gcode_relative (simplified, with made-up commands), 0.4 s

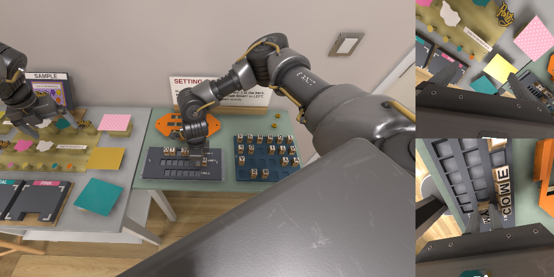R 451 -171 46, 0 0 -100, 86 -50 0, 20. L 701 236 205, 1 0 -100, -10 -100 0, 110. Base. Head -28 55. Camera 114 -34 717, 50 -27 -82, -47 -88 0

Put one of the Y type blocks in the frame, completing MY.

T1 G91 G1 X0.5 Y-0.3 Z-9.2 A0.0 B0.0 C0.0 S0.0
